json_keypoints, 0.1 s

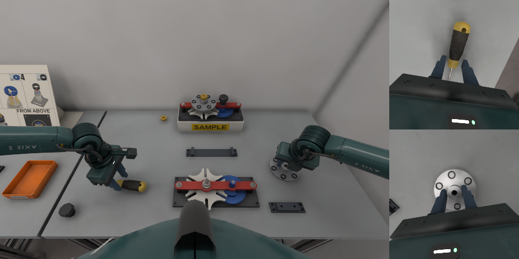R 459 -327 25, 27 -12 -96, -41 -91 1, 36. L 391 242 36, -1 -10 -100, -99 15 -1, 38. Base. Head 0 46. Camera 110 0 565, 70 0 -72, 0 -100 0
{"right": {"points": [427.4, -311.8, 139.6, 470.5, -301.2, 24.7, 447.9, -352.0, 25.0]}, "left": {"points": [392.2, 253.4, 155.3, 362.6, 246.3, 35.7, 419.9, 237.3, 36.1]}, "base": [0.0, 0.0, 0.000], "head": [0.001, 0.799]}

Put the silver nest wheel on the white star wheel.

{"right": {"points": [427.2, -311.8, 139.5, 463.3, -317.4, 24.8, 455.1, -335.7, 24.9]}, "left": {"points": [392.2, 253.4, 180.3, 362.6, 246.3, 60.7, 419.9, 237.3, 61.1]}, "head": [0.003, 0.797]}
